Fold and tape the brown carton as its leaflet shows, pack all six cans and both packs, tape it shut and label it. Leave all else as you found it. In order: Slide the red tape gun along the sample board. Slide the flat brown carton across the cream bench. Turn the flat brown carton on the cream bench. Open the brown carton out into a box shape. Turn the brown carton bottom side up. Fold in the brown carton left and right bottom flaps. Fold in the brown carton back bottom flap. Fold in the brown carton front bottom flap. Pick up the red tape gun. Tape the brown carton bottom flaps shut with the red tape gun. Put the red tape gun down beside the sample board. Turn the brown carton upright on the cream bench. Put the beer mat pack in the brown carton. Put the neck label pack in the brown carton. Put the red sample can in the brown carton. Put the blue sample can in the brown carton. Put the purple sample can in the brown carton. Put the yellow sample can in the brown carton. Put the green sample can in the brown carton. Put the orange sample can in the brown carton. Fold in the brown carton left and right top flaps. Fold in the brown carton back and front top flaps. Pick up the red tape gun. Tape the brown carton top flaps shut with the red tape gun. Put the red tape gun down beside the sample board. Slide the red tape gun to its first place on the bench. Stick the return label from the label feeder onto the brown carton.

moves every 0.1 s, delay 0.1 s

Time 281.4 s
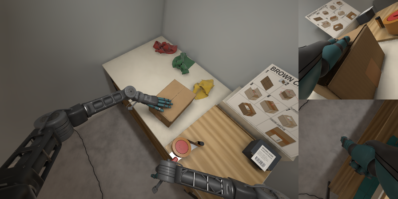C562 R523696227540574446455567560000t565595580i522551581m505549577r488550577e602629216 L510678328535594499407535508030t556396575i527356597m504346601r483355597e410610276 E510562

Ri500499497 Lr501506506
Ri500499497m500499496r500499497 Lm498521518r501505505
Ri500499497 Lr500502502
Ri500499497
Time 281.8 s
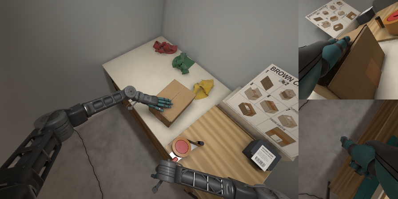C562 R523696227540574446455567560000t566595580i522550580m505548576r488550577e602629216 L510678328535594499407535508030t556396575i527357597m504346602r483355598e410610276 E510562

Ri500499497m500499496r500499497
Ri500499497
hold
Ri500499497m500499496r500499497 Lm498521518
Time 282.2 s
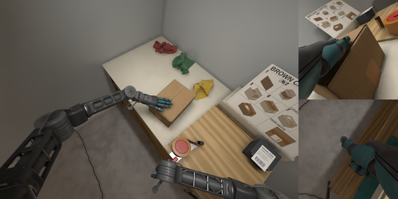C562 R523696227540574446455567560000t566595579i522549579m505547575r488549576e602629216 L510678328535594499407535508030t556396575i527357597m504346602r482355597e410610276 E510562

R499495498
R499486498i500499496
R498476500501501501500
R497467503502502502500i500499496m500500496e507493506
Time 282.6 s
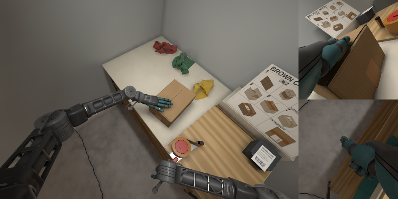C562 R523691227539575446455567559000t566595579i522548578m505546575r488549576e603628216 L510678328535594499407535508030t556396575i527357597m504346602r482355597e410610276 E510562

R494458508504504506500e510490505
R489452515507508511500i500499496m500500496e513489501
R484449521510511517500e516488496
R481447524512513520500e517488494 Lr501503503
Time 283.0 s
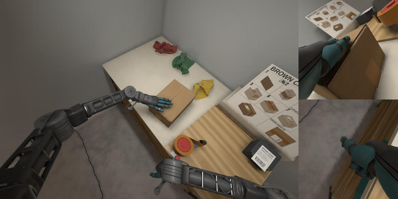C562 R519676231525581447452558566000t566595579i522547577m505546574r488548576e608623216 L510678328535594499407535508030t556396575i527357597m504346602r482355597e410610276 E510562

R479449530513514522500i500499496m500500496e514489494
R475455538513515523500e508493497 Lm498522518
R479460545512514522500
R491461547511513520500m500500496
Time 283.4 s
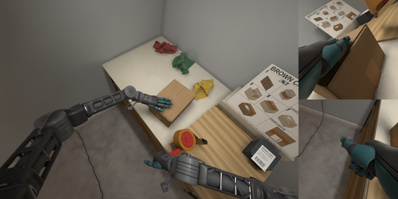C562 R508654248482590461453527584000t566595579i522546576m505546574r488548577e613620214 L510678328535594499407535508029t556396575i527357597m504347602r482355597e410610276 E510562

R508461546509512517500 Li498507507
R525462541507510515500r500499496
R533462538506509513500
R535463537505508512500
